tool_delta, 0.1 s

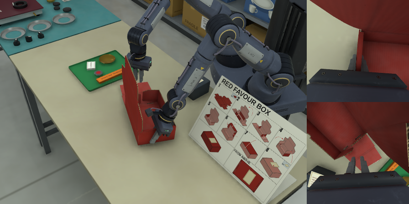R -56 923 1197, 0 100 0, -95 0 32, 15. L 9 1026 916, -41 91 -11, -27 0 96, 9. Base. Camera 1052, 1 67 75, 100 -1 0

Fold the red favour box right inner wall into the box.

R487504501500500532486 L494499502500500500498
